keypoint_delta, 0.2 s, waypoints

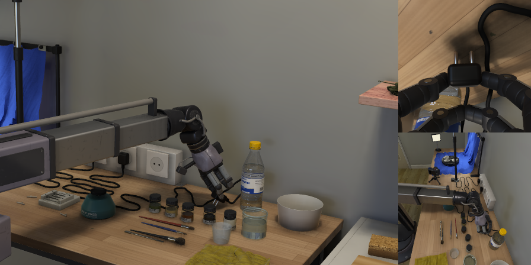R 96 646 1784, 46 87 17, -39 3 92, 27, tips 18 -20 145, 18 22 145, -18 5 140, -18 -4 140. Camera 700, 1 26 97, 100 -4 0

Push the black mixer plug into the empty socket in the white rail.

R500494500494501514506500486t500535481i500451469m500470479r500530479
